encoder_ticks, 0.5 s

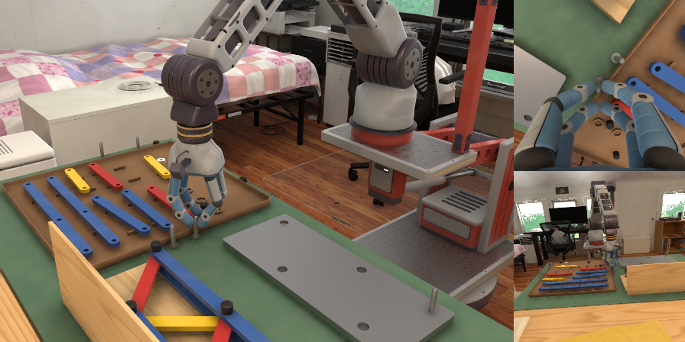R joints -9 44 85 0 51 62, 949 95 42, 0 0 -100, 60 -80 0, 7, tips 18 -12 146, 18 11 146, -18 8 146, -18 -8 146. Torso joints 291. Base. Camera 1381 802 508, -57 -71 -42, -78 62 1
1951,2550,3013,2048,2630,2751,7,18,-12,146,18,11,146,-18,8,146,-18,-8,146,291,0,0,2048

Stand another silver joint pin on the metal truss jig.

1951,2551,3013,2048,2630,2751,0,18,-8,145,18,5,144,-18,3,145,-18,-3,145,291,0,0,2048
